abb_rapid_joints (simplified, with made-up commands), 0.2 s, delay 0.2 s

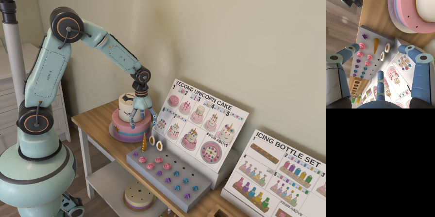R joints 1 14 116 -6 42 -11, 436 -27 164, 7 -7 -100, 97 24 5, 94, tips 0 -61 147, 47 27 147, -43 25 147. Torso joints 312. Base. Camera 63 -872 845, 41 73 -54, 89 -44 8
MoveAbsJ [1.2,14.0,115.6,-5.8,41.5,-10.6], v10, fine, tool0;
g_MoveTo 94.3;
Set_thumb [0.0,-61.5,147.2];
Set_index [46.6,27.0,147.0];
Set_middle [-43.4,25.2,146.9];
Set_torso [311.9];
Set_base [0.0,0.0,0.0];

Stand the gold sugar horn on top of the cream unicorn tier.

MoveAbsJ [4.5,15.4,118.1,-6.3,36.1,-19.8], v80, fine, tool0;
g_MoveTo 60.9;
Set_thumb [0.0,-46.5,147.2];
Set_index [30.4,17.3,147.0];
Set_middle [-26.3,15.6,146.9];
Set_base [-0.1,0.2,0.0];
